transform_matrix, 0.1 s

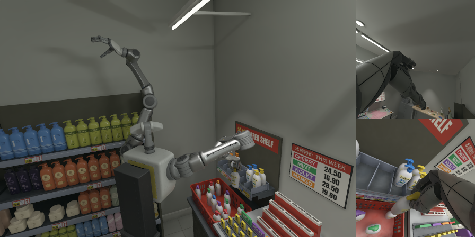R 578 -389 1073, 0 -10 -99, 46 -88 9, 18, tips 16 33 134, 25 67 135, 6 67 135, -11 47 60. L 60 356 2043, -63 76 -17, 57 30 -77, 104, tips 9 10 133, 25 -112 135, 6 -113 135, -11 -113 131. Base. Camera -729 -760 1855, 81 54 -25, 54 -84 -7
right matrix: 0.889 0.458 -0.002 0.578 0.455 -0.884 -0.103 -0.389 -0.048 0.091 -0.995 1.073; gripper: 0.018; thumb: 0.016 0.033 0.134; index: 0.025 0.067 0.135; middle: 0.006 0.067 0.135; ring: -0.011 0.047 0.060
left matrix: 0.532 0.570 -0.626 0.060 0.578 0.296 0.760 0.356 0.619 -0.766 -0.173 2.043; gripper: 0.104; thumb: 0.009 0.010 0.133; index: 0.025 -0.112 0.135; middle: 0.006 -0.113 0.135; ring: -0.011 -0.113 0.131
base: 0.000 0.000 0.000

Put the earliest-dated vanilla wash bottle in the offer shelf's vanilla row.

right matrix: 0.957 0.290 -0.030 0.574 0.286 -0.953 -0.101 -0.450 -0.058 0.088 -0.994 1.094; gripper: 0.003; thumb: 0.014 0.056 0.126; index: 0.023 0.054 0.131; middle: 0.006 0.057 0.130
left matrix: 0.532 0.570 -0.626 0.060 0.579 0.294 0.760 0.356 0.618 -0.767 -0.174 2.043
